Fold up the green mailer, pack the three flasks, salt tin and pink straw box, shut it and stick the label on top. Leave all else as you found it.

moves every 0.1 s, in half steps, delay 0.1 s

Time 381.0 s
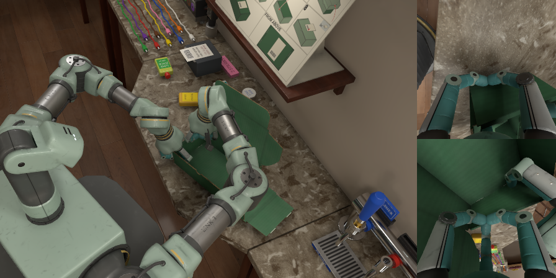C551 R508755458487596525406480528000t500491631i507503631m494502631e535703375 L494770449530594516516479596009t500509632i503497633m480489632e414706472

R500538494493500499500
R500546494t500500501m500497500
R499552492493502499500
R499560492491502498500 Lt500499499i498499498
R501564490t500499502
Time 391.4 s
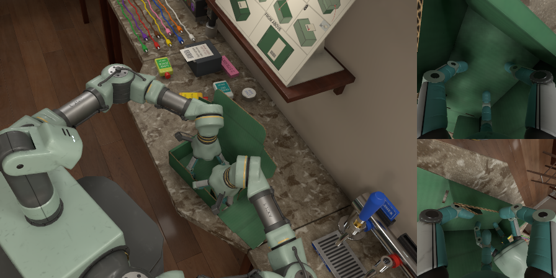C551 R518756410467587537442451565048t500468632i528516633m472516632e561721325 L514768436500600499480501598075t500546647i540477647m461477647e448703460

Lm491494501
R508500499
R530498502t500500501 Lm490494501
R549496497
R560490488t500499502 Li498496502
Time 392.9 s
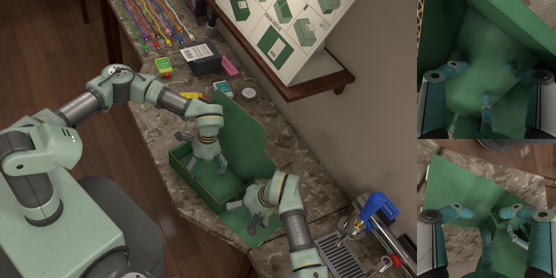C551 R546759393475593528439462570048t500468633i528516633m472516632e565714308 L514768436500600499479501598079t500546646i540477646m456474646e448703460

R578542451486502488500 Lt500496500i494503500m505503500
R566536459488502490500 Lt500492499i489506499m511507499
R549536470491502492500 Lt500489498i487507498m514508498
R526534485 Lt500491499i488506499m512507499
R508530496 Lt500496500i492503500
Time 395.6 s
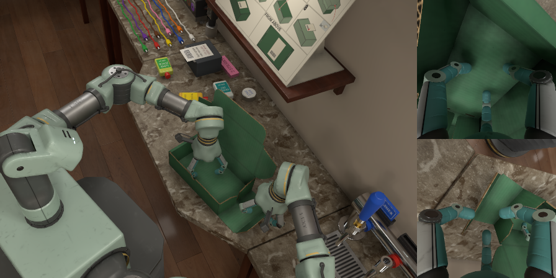C551 R553755392484597519437475574046t500472631i528516633m472516632e566707311 L515768436501600500479500598066t500542646i535481644m463479645e448703460

R487488515503500503500
R506482492505500504500t500499503
R530498465508500506500t500497503
R545520446509500508500t500496501
R550550440509500508500t500494499
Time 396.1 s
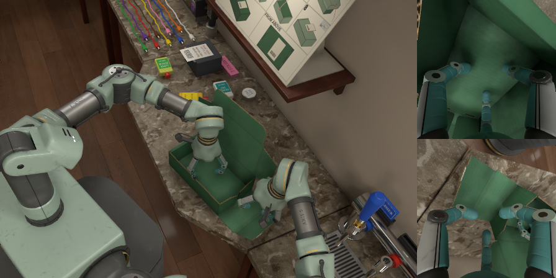C551 R554754391481596522438471573045t500474634i528516633m472516632e566708309 L515768436501600500479500598066t500541645i535481644m463478645e448703460

R541568451509500508500
R515570482t500496499
R490558512
R472528534505500504500
R464496540506500505500
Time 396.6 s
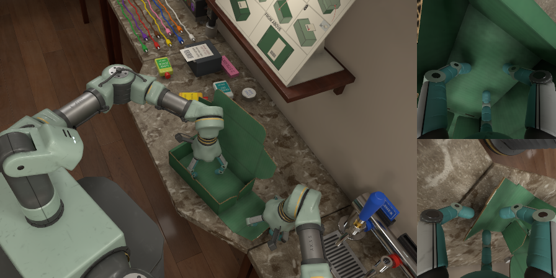C551 R558766387477594526439466571048t500468633i528516633m472516632e565714301 L515768436501600500479500598066t500541645i535481644m463479645e448703460

R465464538509500508500
R465442536512500510500
R463424537514500512500
R460416542514500512500
R450416550512500510500t500501499
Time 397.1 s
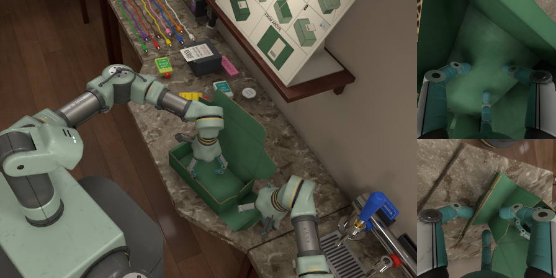C551 R551757394472590533441457569049t500467633i528516633m472516632e565715305 L515768436501600500479500598066t500541645i535481644m463479645e448703460

R443424559511500509500
R436436569508500506500t500502499
R433450577
R431468578
R437480572t500502500
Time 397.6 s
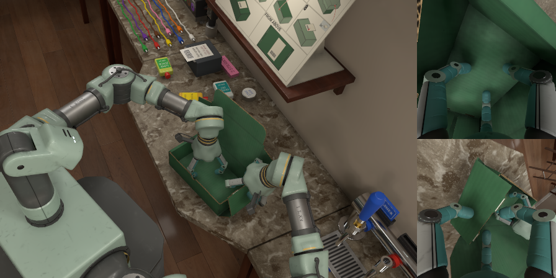C551 R539744407468587538444450566049t500467632i528516633m472516632e565712316 L515768436501600500479500598066t500541645i535481644m463479645e448703460

R465480538497500497500
R500472500494500495500
R535464462492500494500
R553464440492500494500
R544474448494500495500
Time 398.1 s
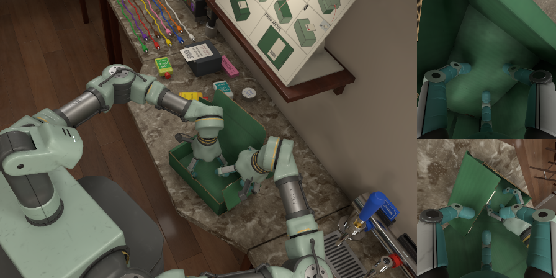C551 R538738408470589535442454567048t500469632i528516633m472516632e565707322 L515768436501600500479500598066t500541645i535481644m463478645e449703460

R526484469
Rt500499500
hold
R500498500
hold
R502500488500502497500t500497505i506503508m494503508
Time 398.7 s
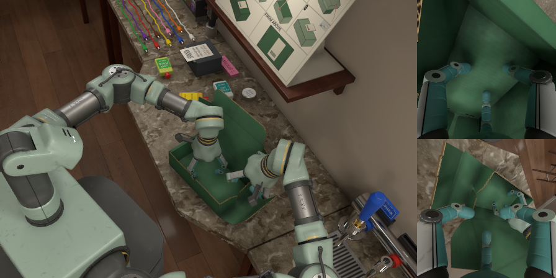C551 R541736404471590533441456568048t500468632i528516633m472516632e566704318 L515768436501600500479500598066t500541645i535481644m463479645e448703460

R504500467501502490500t500494508
R509500440500504482500
R514502415499506476500
R518508398499508470500t500497502m500500501
R520518389499508467500t500499500
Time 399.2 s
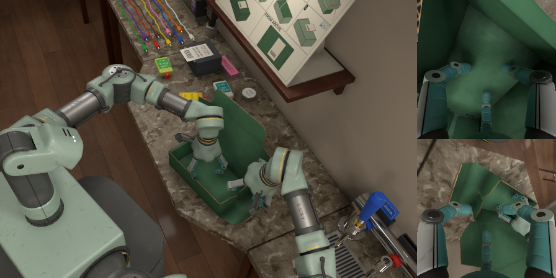C551 R543736396479592534440461569061t500462640i534519640m466519640e567703311 L515768436501600500479500598066t500541645i535481644m463479645e448703460

R522528390498508465500t500500499
R523536399500508466500t500501499
R521546416499508467500t500499500
R514554436497508469500t500499501
R506560455498508472500
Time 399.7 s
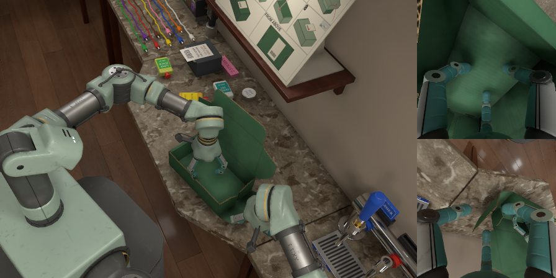C551 R548742375503594535436475573061t500462640i534519641m466519641e565702290 L515768436501600500479500598066t500541645i535481644m463479645e448703460

R499566473499506473500e493520484
R495564488500504479500e497522495
R491560498
R485544511500502494500
R477524525
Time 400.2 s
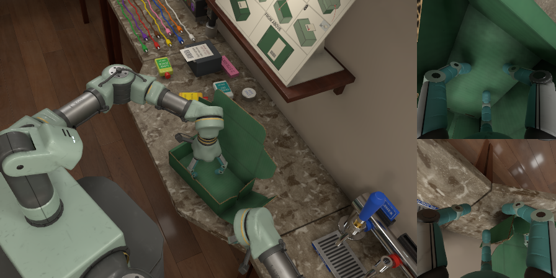C551 R549755369520592533436486576062t500461641i534519641m466519641e564706285 L515768436501600500479500598066t500541645i535481644m463479645e448703460

R468504535
R464490543
R461482546
R461478546501500498500
R455476551505500497500
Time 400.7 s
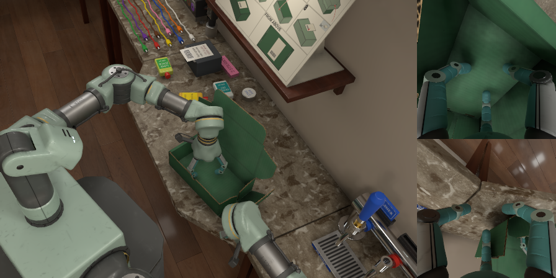C551 R544757375521592533437487576062t500461641i534519641m466519641e565709295 L515768436501600500479500598066t500541645i535481644m463479645e448703460

R446474561507500495500
R436476569508500494500
R432482574509500492500
R439490569508496494500m501501500e489494603
R454496561505494494500m501502500
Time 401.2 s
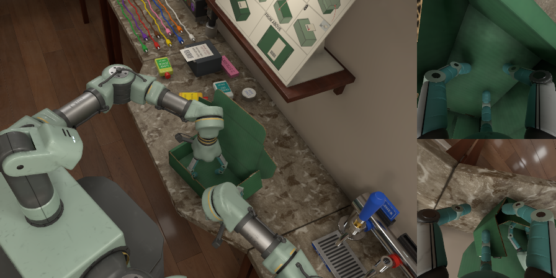C551 R534752387524590537436486576062t500461641i534519641m466518641e566708314 L515768436501600500479500598066t500541645i535481644m463479645e448703460

R473500553498490496500
R496502549495490496500m501503500
R508504543491488498500
R509510539487486500500
R503518534481484505500
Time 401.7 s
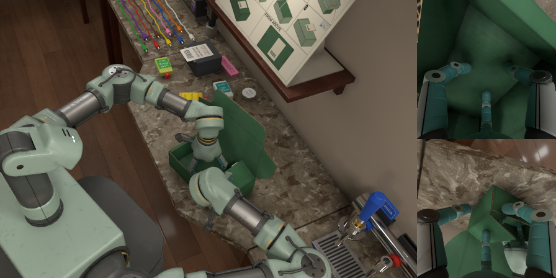C551 R529752398525589539432488572061t500461641i534519641m467518640e564707327 L515768436501600500479500598066t500541645i535481644m463479645e449703460

R496524533476482506500m499503501
R490532533474482509500
R487538531474482509500i496501501
R488536524478486508500
Ri495501500m500501501
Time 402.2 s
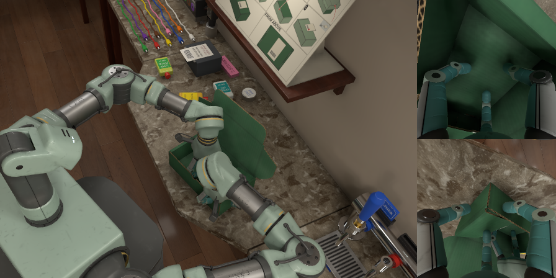C551 R528757404517595527424495565064t500461641i537519641m466521640e562707334 L515768436501600500479500598066t500541645i535481644m463479645e449703459

R496514507493496502500i494501500
R500506503m500500501
Ri494501500m500499501
hold
Rt500502499i494500499m501498500
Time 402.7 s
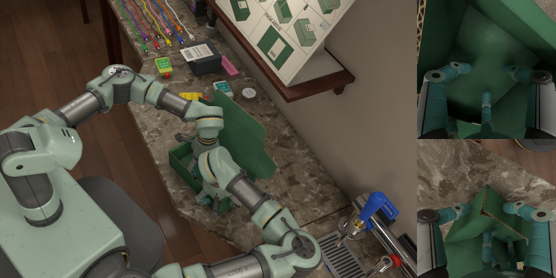C551 R526760405514597522421497562065t500460641i535520641m465522641e561708337 L515768436501600500479500598066t500541645i535481644m463479645e449703459

Ri494500499
Rm501498499
Ri494500499
Rm502497499
Rt500503500i493499499
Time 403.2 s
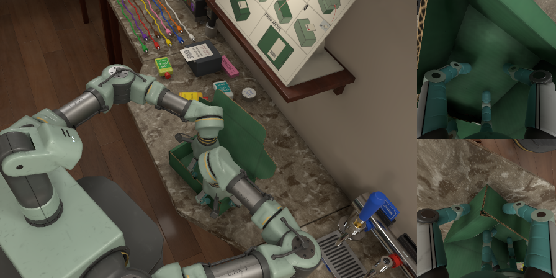C551 R526760405514597522421497562064t500460641i535520641m465521641e561708337 L515768436501600500479500598066t500541645i535481644m463479645e449703459

R500506500501500498500t500513497i483491495m515490495
R500516494501496496500t500523492i473485488m527484488
R501524490501494496500t500528487i467481481m531482483
R502530488501494496500i469479482m519489491
R505530491501494496500t500526484i472478474m505497493
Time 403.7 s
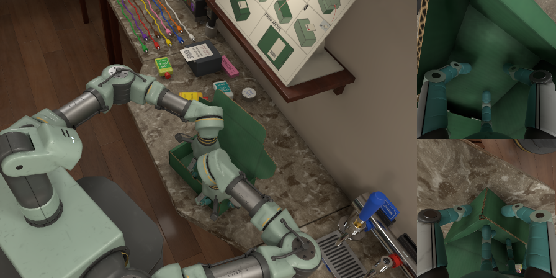C551 R526761404514596522420498560041t500466640i529520639m486509633e561709336 L515768436501600501479500598066t500542646i535481644m463479645e449703459

R506526492501494496500t500522481i476479476m496502500
R505522494501494496500t500519483i478480478m495502501
R505516494501494496500t500517487i482484484
R504512493t500515491i485488490m501496499
R505510491500496497500i487491493m503494497
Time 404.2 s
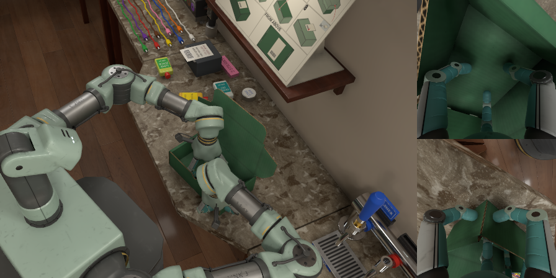C551 R526765400515596523417500556025t500475631i519509628m487510629e561711333 L515768436501600501479500598066t500542646i534481644m463480645e449703459

R505510488498496499500
R506512487498494499500i490493495m506492495
R504512485
R504510485498496499500t500509494i492494496m508491494
R503508487t500507496
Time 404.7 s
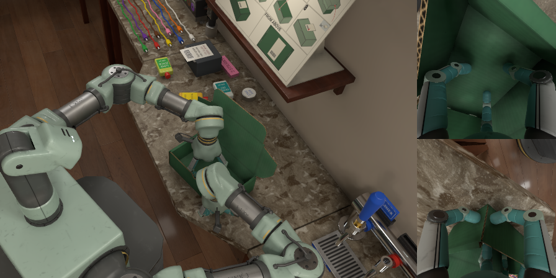C551 R527766399515596524415501552021t500481628i515507626m484511630e562711331 L515768436501600501479500598066t500542646i534481644m463479645e449703459

R502508488497498500500t500516492i485491493m517486488
R502506488
Ri487492494m517486487
Ri489492494
Rm515486486
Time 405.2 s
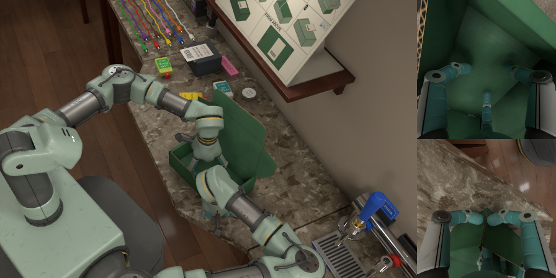C551 R527767397515596523414501551012t500486628i510504626m487510631e562711329 L515768436501600501479500598066t500542646i534481644m463479645e449703459

Ri491493495m515486485
hold
hold
R505504497i491494496m515485484
R507504495
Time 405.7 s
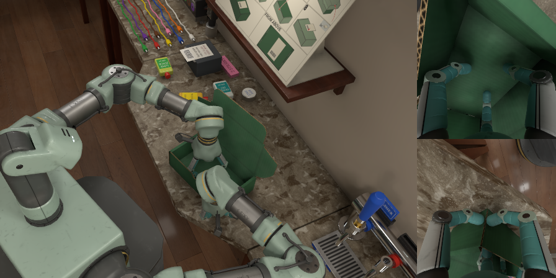C551 R527767396515596523414501551011t500486628i509504626m487510631e562711329 L515768436501600501479500598066t500542646i534481644m462479645e449703459

R509504492
R509504492i492495496m516485483
R509504492
hold
Ri493494497m516484482
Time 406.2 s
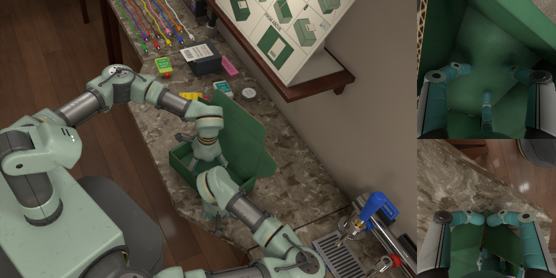C551 R527767396515596523413501550010t500487628i508505627m487510631e563711328 L515768436501600501479500598066t500541646i534480644m462479645e449703459

Rm516484481
Rm516483481
Ri494494498
Rm516483480
Ri494495498
R508504494t500509493i493496497
R509504492
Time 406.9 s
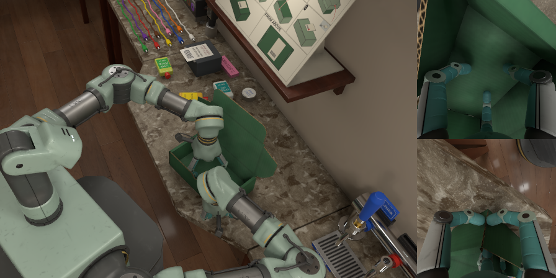C551 R527767396515596523413501550009t500488628i509504628m487510631e563711328 L515768436501600501479500598066t500541646i534480644m462479645e449703459

R512504489m516482480
R513504488i492497497m516482479
R514504486
R513504485
Rt500508494i493498497m517482478
Ri493498498
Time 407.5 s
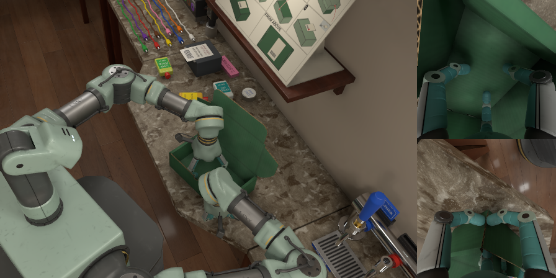C551 R528767395515596523413501550009t500489627i509504628m487510631e563711327 L515768436501600500479500598068t500541645i534478644m462478645e449703459

hold
Rm517482477
hold
Rt500508495i494499499m517482477
hold
Lt500497498i498503498m502502501
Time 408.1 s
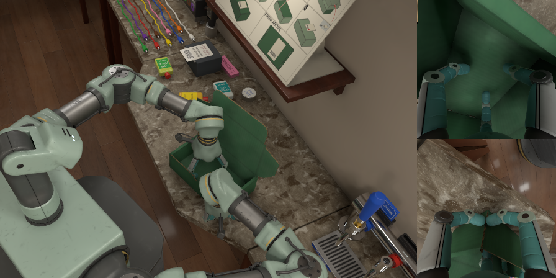C551 R528767395515596523414501550008t500489627i508504628m487509631e563711326 L515768436501600500479500598069t500542646i535478644m462477645e449703459

Rm517481476 L493518502t500488496i487510495m513508499
L493506499t500478492i475517488m527516492
Ri494500499 L494494498t500471487i468519481m537523485
Rm517481475 L494482495t500480489i477513484m533520485
L500464494t500488488i484509480m519512473
Ri496500500m518482475 L500468494t500491486i491505488m509505481
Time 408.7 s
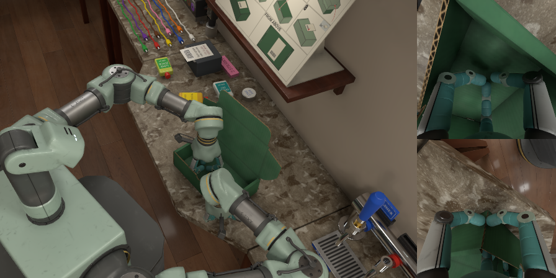C551 R529767395515596523414501551008t500489627i507504627m487509631e563711326 L514769436501600500479500598004t500514633i506497628m493496634e448703460

Lt500494489i491503490m507502485
Lt500487493i486507492m512504492
Lt500486497i484508492m514505492
R498498499500500500500 Lt500490500i488507496m511503496
Rt500507496m518482474 Lt500494499i492505496m507502496
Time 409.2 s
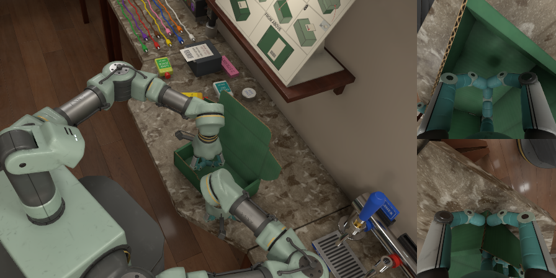C551 R529767394515596523414501551008t500489627i507505628m487509630e563711326 L515765435500600500479500598000t500508627i504496627m493498627e449700460

Lt500497499i497504498m503501498
Lt500501502i502501502m498498502
Lt500501502i503501502m497498502
Rt500507497i496501499 Lt500501501
Rt500504499i501503502m515485480 L497494500i501501500m499499500
Rm515485481 L499490502t500496497i496504497m505502497
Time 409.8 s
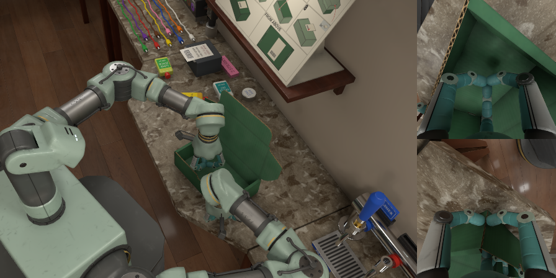C551 R529767394515596523414501550008t500488627i507505629m487508630e563711326 L515765435500600500479500598002t500509632i506496631m490496631e449700460

Rt500503500i502503502m514486482 L503482500498500499500t500489492i488508489m513507489
Rt500506496i500500499m511488486 L511474493497500497500t500484487i481512481m520511482
Ri499499499m510489487 L519468484497500495500t500499502i500501503m501500503
L528466476495500493500t500499503i500501503m501500504
L537468468494498492500m501500503
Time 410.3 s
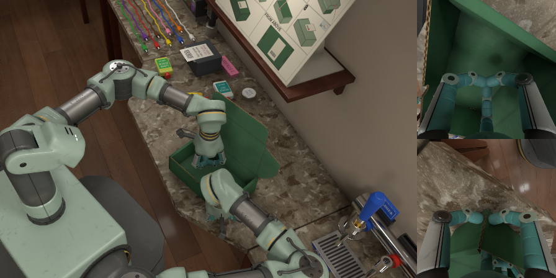C551 R529768394515596523414502551010t500485630i510507631m490506628e563711326 L516762435501600499479501598000t500507631i505497630m493497630e449699459

Ri498498499m509489489 L544470464492498491500m504501501
L546470461493498489500t500497497i498502497m503501497
L550470459493498489500i497503497m504502497
L550472459493498489500
L546474461493498489500t500497498
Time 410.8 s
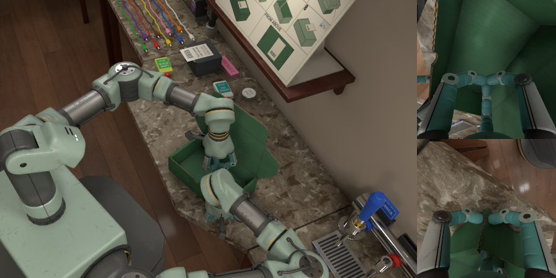C551 R529768394515596523414501551010t500485630i510507631m490506628e563711326 L525756428507600495478507597000t500507633i506496633m493496633e455697456

Rt500508495i498497498m508489490 L544476464493498489500
L542476465493498489500
L540478468492498491500
L537478468492498491500
L533482470494498492500
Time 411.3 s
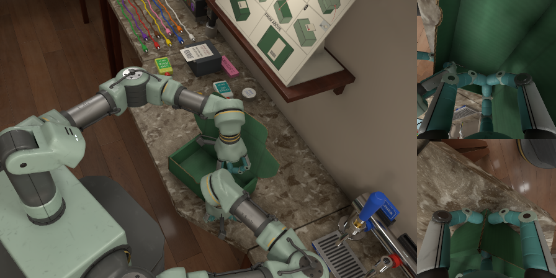C551 R529768394515596523414501551010t500485630i511506630m490506628e563711326 L535751420514599490478513597000t500508633i506496633m493497633e461697451

Ri498498498m507490491 L530484473496498492500
L526488475497498495500
L524490478497498495500
L521496478
L517500483498500496500
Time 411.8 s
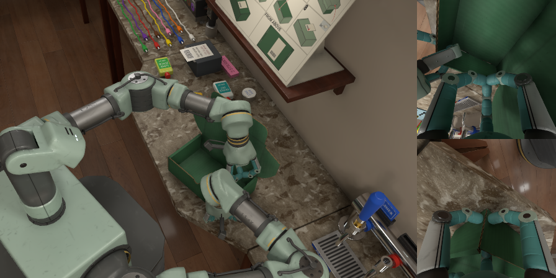C551 R529768394515596523414501551010t500485630i511505630m490506628e563711326 L542749415518597487477517596000t500508633i506496633m493497633e465697447

Rt500509494i497498497m506490492 L514504483
L512506486
L506504490
L502502494
hold
